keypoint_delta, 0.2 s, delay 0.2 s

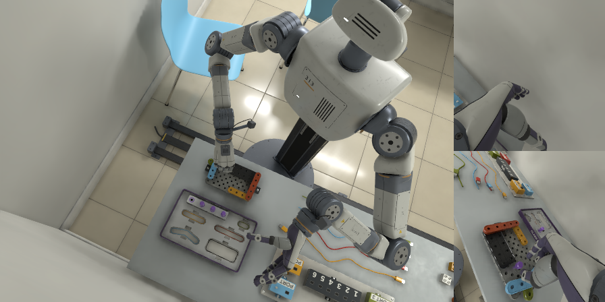R 86 1232 416, 0 100 -1, 11 -1 -99, 14, tips 15 26 124, 15 67 126, 7 43 74, -10 40 66, -22 39 59. L 131 871 44, -97 19 -13, -19 -35 92, 96, tips 15 12 123, 21 -106 124, 4 -106 125, -13 -107 122, -28 -104 102. Base. Camera 1312, 6 93 36, 100 -7 0

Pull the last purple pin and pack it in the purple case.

R504506506499500505500500496t500500500i500500500m500500500r500500499l500500500 L500500500499500499499500499 B500500500
